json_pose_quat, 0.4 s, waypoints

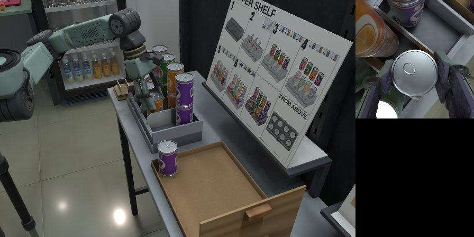R 619 32 118, 21 -27 -94, -79 -62 0, 51. Base. Camera 385 -776 655, 29 75 -59, 93 -37 -1
{"arm": {"position": [0.619, 0.032, 0.118], "rotation": [0.077, 0.886, -0.430, 0.156], "gripper": 0.051}, "base": [0.000, 0.000, 0.000]}

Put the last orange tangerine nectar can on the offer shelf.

{"arm": {"position": [0.619, 0.032, 0.117], "gripper": 0.063}}
